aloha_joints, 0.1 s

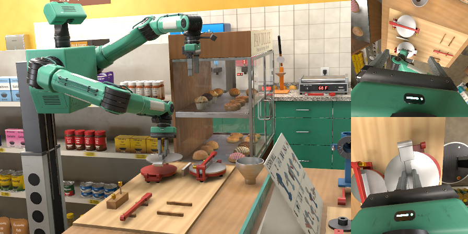R joints 75 17 -101 92 -110 96 168, 545 -70 122, 1 -34 -94, -100 -2 0, 16. L joints 117 -4 -115 48 127 -90 47, 703 -57 487, 0 0 -100, 0 -100 0, 110. Torso joints 817. Camera 1130 -1971 651, -26 95 -18, 97 25 -5
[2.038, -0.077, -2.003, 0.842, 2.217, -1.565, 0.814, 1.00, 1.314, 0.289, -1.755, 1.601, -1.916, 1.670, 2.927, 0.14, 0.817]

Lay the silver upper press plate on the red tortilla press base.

[2.039, -0.076, -2.003, 0.845, 2.217, -1.564, 0.816, 1.00, 1.294, 0.306, -1.765, 1.662, -1.937, 1.666, 2.977, 0.00, 0.817]
